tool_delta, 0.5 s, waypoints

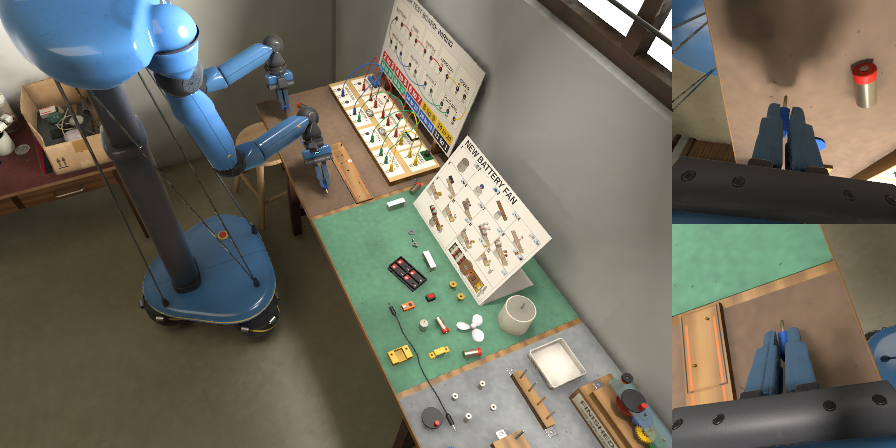R -35 1292 1160, 25 75 -61, -96 9 -28, 10. L -194 1277 1546, 13 93 -35, 93 0 37, 10. Base. Camera 1339, 0 80 61, 100 0 0

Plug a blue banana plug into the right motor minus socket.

R514497458496450545490 L486499470492495486490 B500500500
